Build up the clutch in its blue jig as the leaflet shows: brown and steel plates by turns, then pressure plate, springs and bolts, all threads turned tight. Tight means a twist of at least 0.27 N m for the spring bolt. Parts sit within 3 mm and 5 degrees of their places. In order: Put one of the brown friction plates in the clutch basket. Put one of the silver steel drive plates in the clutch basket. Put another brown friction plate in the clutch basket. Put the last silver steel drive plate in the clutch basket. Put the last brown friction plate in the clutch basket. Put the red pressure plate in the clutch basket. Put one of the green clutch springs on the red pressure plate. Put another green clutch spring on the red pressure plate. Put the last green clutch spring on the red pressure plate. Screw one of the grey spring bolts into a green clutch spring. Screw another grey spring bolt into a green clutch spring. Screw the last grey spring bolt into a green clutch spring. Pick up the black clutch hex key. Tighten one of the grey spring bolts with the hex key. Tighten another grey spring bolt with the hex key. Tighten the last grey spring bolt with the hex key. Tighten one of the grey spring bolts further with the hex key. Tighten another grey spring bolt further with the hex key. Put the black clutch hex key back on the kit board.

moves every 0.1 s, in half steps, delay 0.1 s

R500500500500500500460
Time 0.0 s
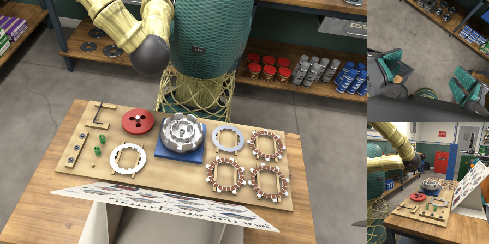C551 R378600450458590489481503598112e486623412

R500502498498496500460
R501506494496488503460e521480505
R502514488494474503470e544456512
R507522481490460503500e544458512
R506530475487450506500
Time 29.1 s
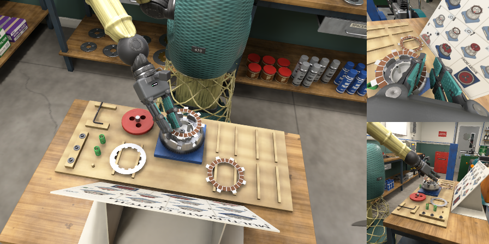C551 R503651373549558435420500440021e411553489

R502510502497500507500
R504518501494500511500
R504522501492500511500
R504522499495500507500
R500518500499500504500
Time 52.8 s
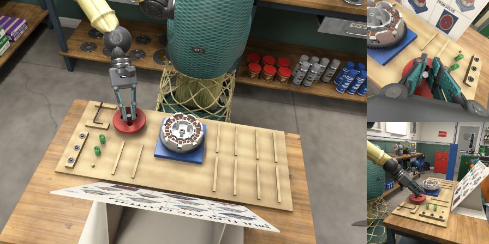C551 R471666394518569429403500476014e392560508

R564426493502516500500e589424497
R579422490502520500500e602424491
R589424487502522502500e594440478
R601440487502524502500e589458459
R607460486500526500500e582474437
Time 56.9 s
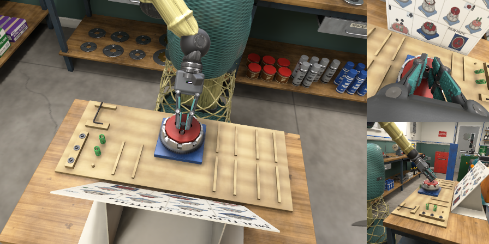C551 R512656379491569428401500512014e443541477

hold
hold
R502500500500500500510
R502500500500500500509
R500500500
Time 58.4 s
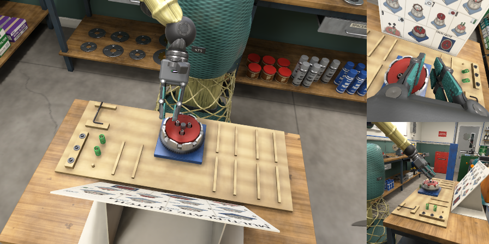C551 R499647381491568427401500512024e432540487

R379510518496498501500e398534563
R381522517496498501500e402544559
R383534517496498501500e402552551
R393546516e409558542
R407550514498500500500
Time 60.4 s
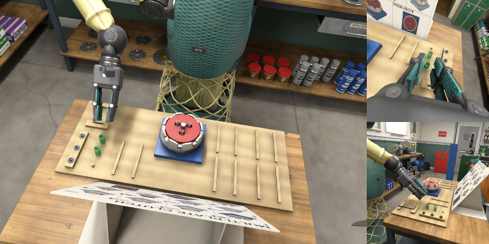C551 R452662387493564424400500509026e391562509

R491530465
R495526466e491526465
R498520474e492522473
R499514482e495514481
R501510490e498508488
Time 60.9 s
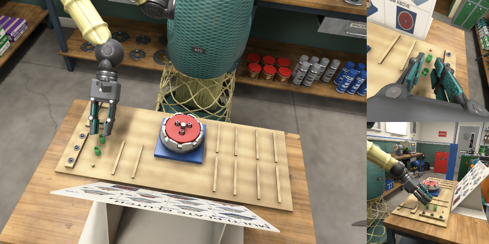C551 R450669378493565424400500509027e390567500

Re499504494
hold
R500498500
hold
hold
hold
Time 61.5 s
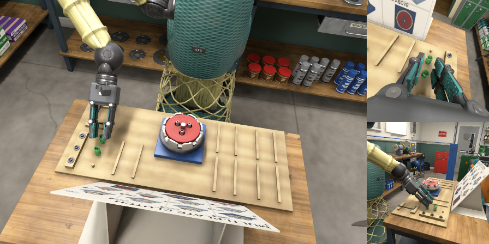C551 R450670377493564424400500509027e390568498

R502500500500500500484
hold
hold
hold
R500496500
R500488500
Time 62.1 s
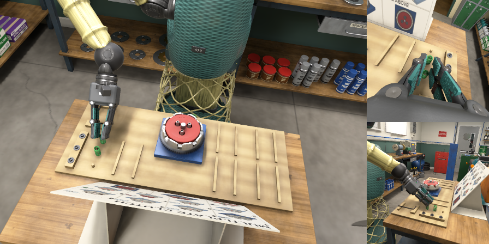C551 R450670377493564424400500509017e390568498

R504474499
R508458501500498500500
R520440499
R532422499500496500500
R550416499500494500500e550440525
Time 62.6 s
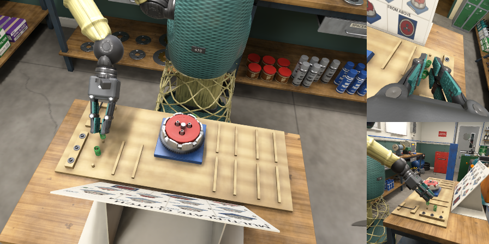C551 R452661377494564424400500508017e394562502

R566422498500492500500e553446516
R580440496500490500500e557454500
R594460496500488500500e556462484
R607478496500488500500e554472468
R613494496500486500500e550482454
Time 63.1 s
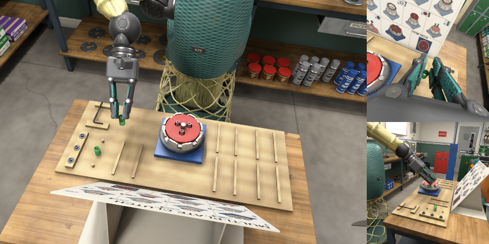C551 R471644377500564423400500500017e409547504

R617504495500484500500e551488448
R617506497500484498500e551490446
R609508498500486498500e549494448
R592508497500488500500e542496453
R570510498500490500500e531500463
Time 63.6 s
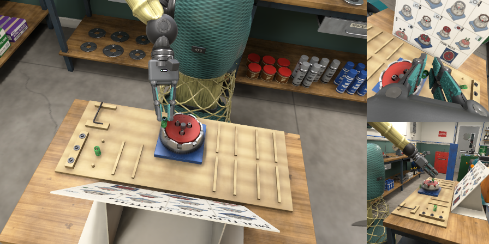C551 R501644376509565424401500488017e424543491

R544506500e519502477
R522504501500496498500e506504487
Re499502496
R502500500
hold
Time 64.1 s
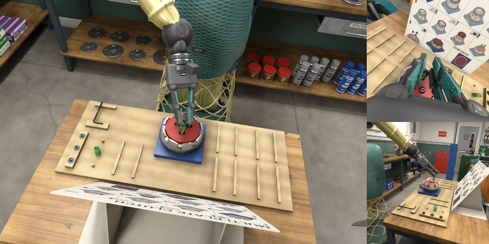C551 R512645376513565425402500483017e429543485

hold
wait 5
R500502500
R500504500
R502508500498500502500
R504508501497500507500
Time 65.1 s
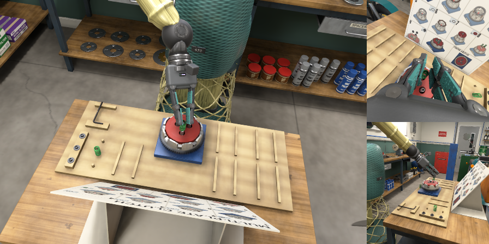C551 R512646376513565425402500483017e429543485

R504508501497500510500
R506508501499500510500
R504510501499500508500
R504510499497500508500
R502510500499500508500
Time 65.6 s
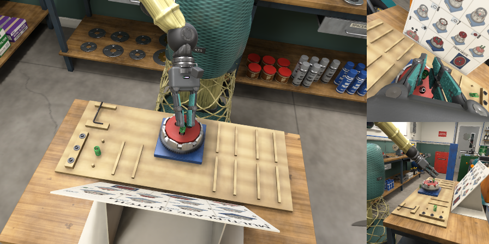C551 R513649376508564424402492483017e434542483

R504510501499500506500
R502506502499500504500
R500506500
R500504500
R502504500502500498500
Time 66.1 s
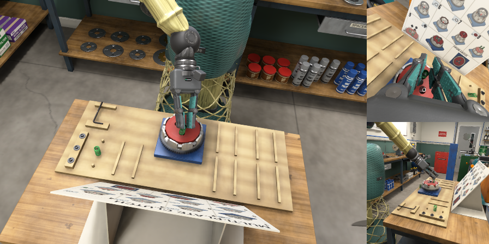C551 R514651376506564423402488483017e437542481

R500502500501500496500
R498502500501500492500
R496504501502500488500
R494504499504500485500
R496504499502500488500
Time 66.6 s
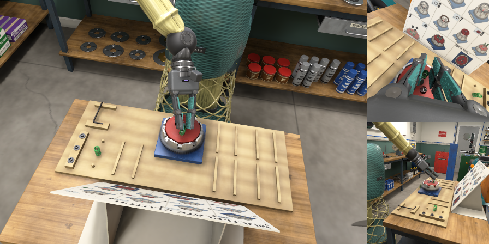C551 R513652376510564424402495483017e433544480

R496506501501500490500
R498508500
R498510500
R500510500
R502508500500500500500
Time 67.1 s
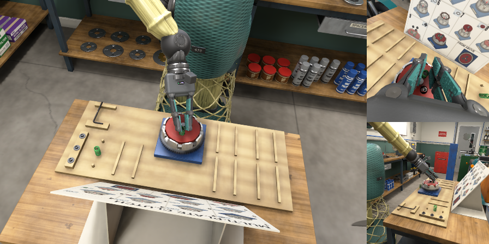C551 R512654376514564425402501483017e426548479

R500506500
R500504500
hold
hold
R502500500500500500510
R500500500500500500507
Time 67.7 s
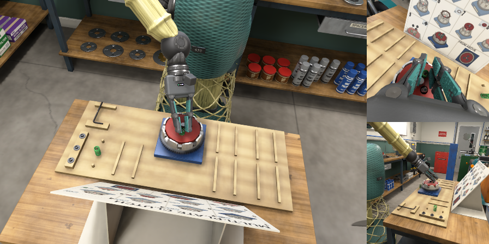C551 R512655375514564425402501483017e426549478

hold
hold
R502498502
R502494500e496500503
R500488500
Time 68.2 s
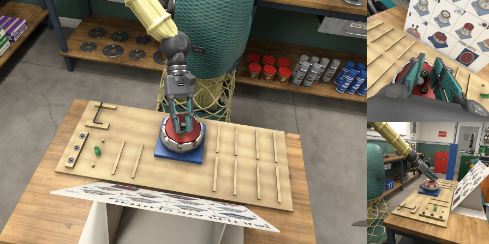C551 R512655375514564425402501483024e426549478

R494478501
R484466500500502500500
R460464500500506500500
R431468500500508500500e469490553
R401480500498512500500e448504556
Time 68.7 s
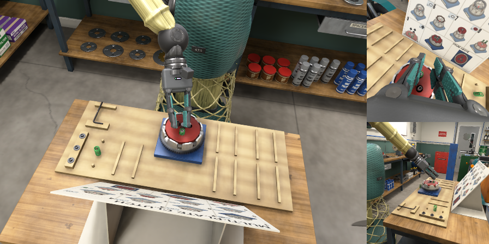C551 R508649376513564424401501484024e425545485

R381492501498514500500e439512555
R375506502498516502500e435520550
R377516502498516502500e435528542
R381532503500516502500e434538530
R387546502500516502500
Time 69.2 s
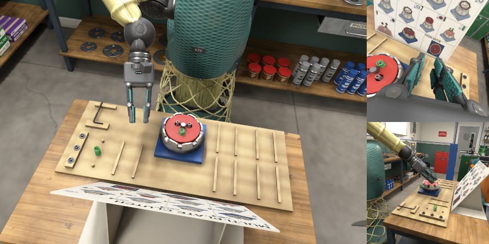C551 R477648376503563422400501496024e409550498

R399552501498514502500
R415552500498512500500
R441538500498508500500
R466526501
R486512502500502502500
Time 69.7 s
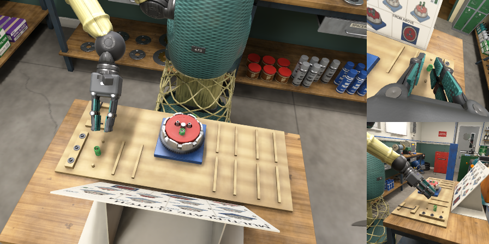C551 R453660376495562422400501507024e394562502

hold
hold
hold
hold
hold
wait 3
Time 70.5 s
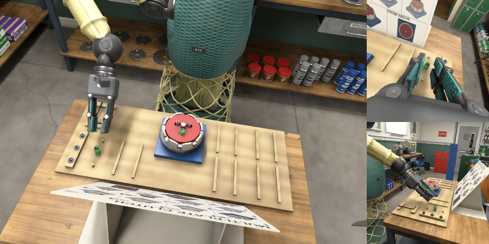C551 R451661376494562422400500508024e393562502

R499506490500500500503
R495516481500500500503
R494526471e493522469
R493530467e493526465
R493526469e497522466
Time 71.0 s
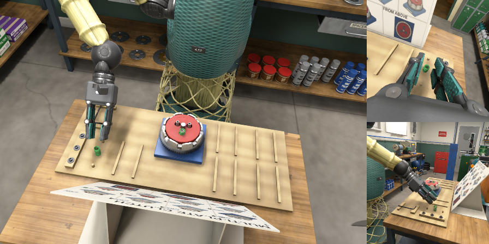C551 R450665371494562422400500508027e392565498

R496522474e500518472
R499514482e499512480
R500508488e500508488
R501504496
hold
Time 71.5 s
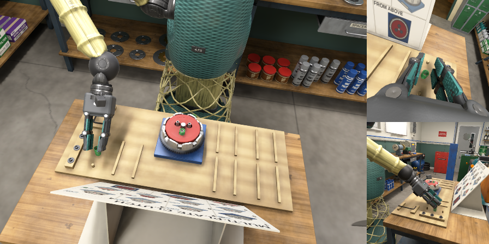C551 R449670366494562422400500508027e392569491

hold
hold
hold
R500500500500500500484
hold
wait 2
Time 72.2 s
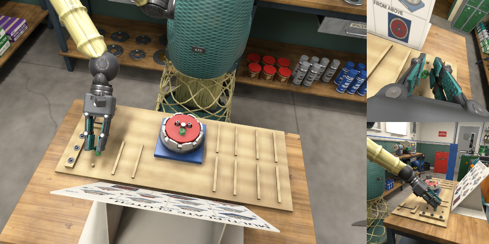C551 R449670366494562422400500508017e392569491

R502494500
R502486500
R504470501500502500500
R512452502
R527432506500504500500e539448520
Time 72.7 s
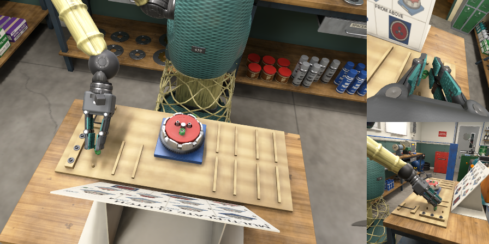C551 R449667366493562422400500509017e393567493

R544416510500508500500e556436520
R563416513500512502500e569430514
R580426519500514502500e581432502
R594446521500518500500e589438489
R606466523500520500500e599444471
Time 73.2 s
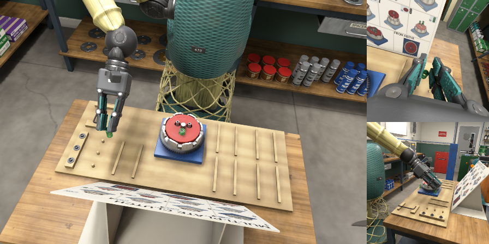C551 R462647369487562423401500517017e409550497

R615484526500520500500e611450459
R621494527500520500500e621456456
R621500529500522500500e627464455
R621504529500522500500e629470457
R613508526500520500500e624478462
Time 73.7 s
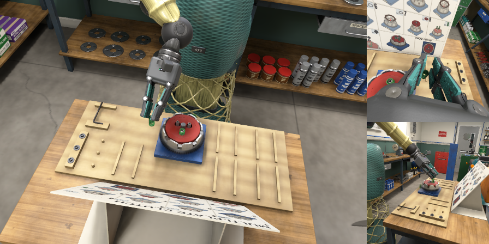C551 R493642377472562427407500535017e439537487

R601510524500518500500e612486465
R578512519500514500500e585494473
R550510513500508500500
R525506504500504500500
R508502503
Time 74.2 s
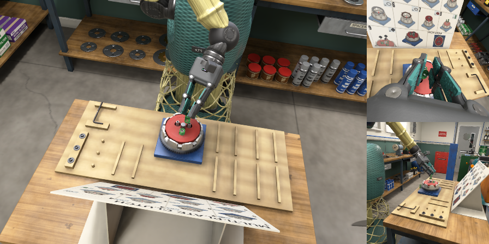C551 R516645382461562432413500549017e465534479

hold
R500500500
hold
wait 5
R500502500
R502506502502500502500
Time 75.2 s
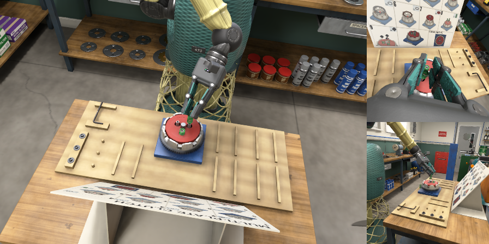C551 R517646383461562432413500549017e467534479

R504510501503500504500
R506510499503500506500
R504510499505500507500
R504510499505500507500
R502510498505500507500
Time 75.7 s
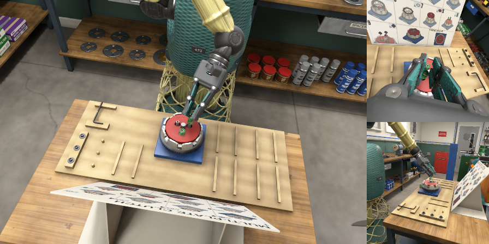C551 R518648383459562433413495549017e470535477

R502510498505500509500
R504510497503500508500
R504508499503500506500
R502506500
R500506500
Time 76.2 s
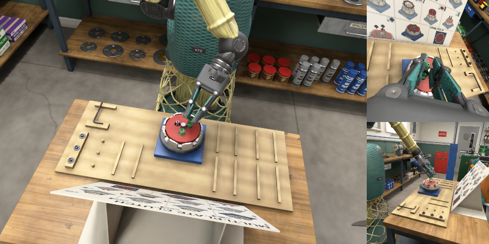C551 R519651382455562436414487549016e475535475

R500506500
Re495504495
R500502502497500496500
R498502502495500491500
R498502502494500489500
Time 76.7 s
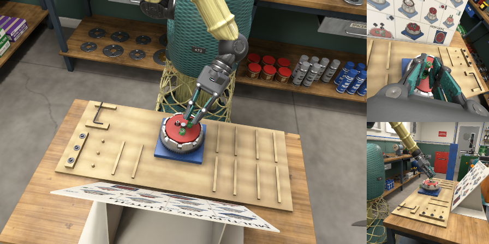C551 R519652382455562436414488549016e474536474

R496502503494500489500
R496506503494500489500
R496506503495500491500
R496508503497500494500
R498508500
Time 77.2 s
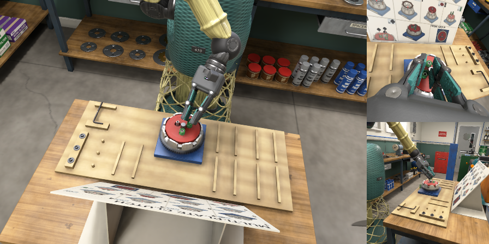C551 R518653383461562432413499549016e470536475

R500510500
R500510500
R500508502
hold
hold
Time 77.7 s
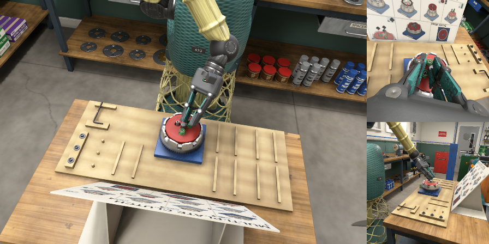C551 R517655383462563432413500549016e470537474

hold
R500500500500500500510
R500500500498500500507
hold
R502498500500500500500
hold
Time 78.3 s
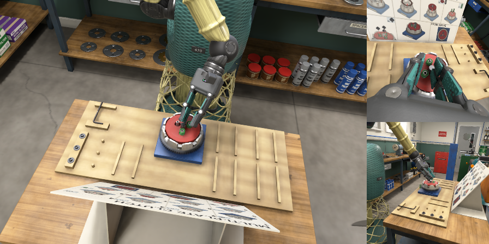C551 R517656383462562431413500549024e470537474

R500494500
R501490504
R506486511e491496507
R512490529502498498500
R517498546504498497500
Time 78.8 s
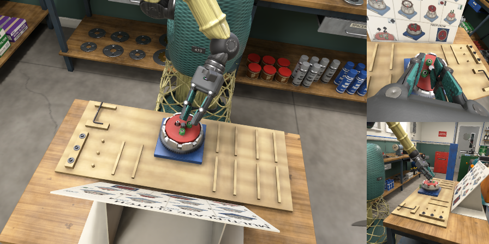C551 R518654384462562432413500549024e469536475

R526508565506496497500
R534522582506494499500e511490517
R534530582506494499500e514494510
R529532573506496497500e517494506
R522526555506496497500e514496502
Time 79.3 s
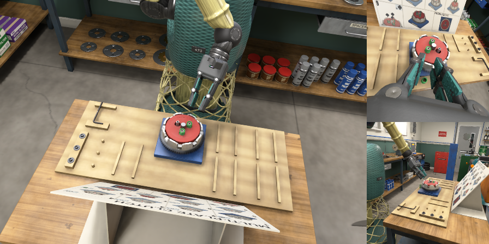C551 R525657402466566433411500545024e471533480

R515520536e510498499
R507512517
R503504506
hold
R500500500
